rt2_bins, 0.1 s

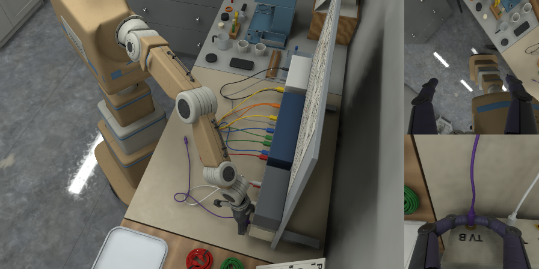R 43 -821 41, 14 -17 -97, 78 63 0, 6, tips 0 -12 130, 0 11 130. L 358 197 486, 0 0 -100, 0 -100 0, 126, tips 0 75 146, 0 -74 147. Base. Camera -298 -1099 1177, 31 48 -82, 82 -57 -3

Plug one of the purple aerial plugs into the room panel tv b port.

0 129 126 128 128 128 128 255 128 128 128 128 128 128 128 128 128 128 128 128 0 128 128 128 128 128 128 128 128 128
